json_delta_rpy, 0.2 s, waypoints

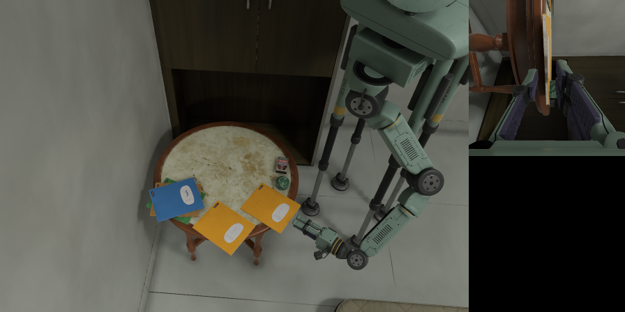R 484 17 525, 15 -99 -6, -2 -6 100, 25. Base. Camera 1202 410 1933, -43 -45 -79, -72 69 0

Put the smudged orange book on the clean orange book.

{"arm": {"position": {"x": 4.0, "y": -25.0, "z": -4.8}, "rotation": {"roll": -3.5, "pitch": 1.2, "yaw": 1.4}, "grip": 0.19}, "base": {"forward": -0.1, "left": 0.1, "turn_left": 0.0}}
